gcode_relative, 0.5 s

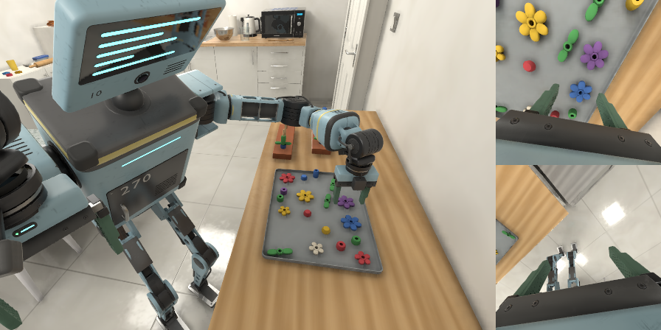R 420 -269 1145, 0 0 -100, 0 -100 0, 110. L 570 384 865, 0 0 -100, 79 61 0, 71. Base. Camera 712 -247 1429, -54 61 -58, 77 64 -5

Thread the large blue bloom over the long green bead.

T2 G91 G1 X23.4 Y-13.6 Z-21.2 A-0.1 B0.0 C1.8 S70.9
